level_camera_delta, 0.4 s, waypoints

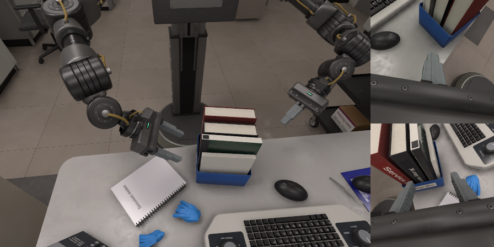R -15 467 309, 80 61 -3, -7 4 -100, 69. L 341 511 439, -61 67 -42, -56 0 83, 0. Camera 666, 1 77 64, 100 -1 0

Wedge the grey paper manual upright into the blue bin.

R464477516502500513519 L500500500
